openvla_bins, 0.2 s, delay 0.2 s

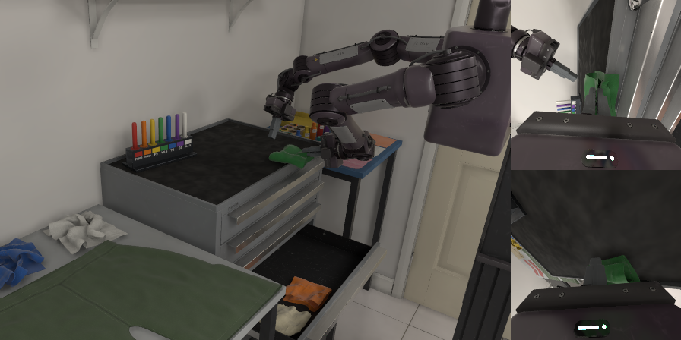R 60 -123 1646, -29 95 -13, 72 31 62, 0. L 175 -62 1601, -81 3 58, 20 96 22, 3. Base. Camera 1545, 7 -92 -39

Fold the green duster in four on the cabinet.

130 128 124 127 150 125 0 128 128 128 128 128 128 1 128 128 128
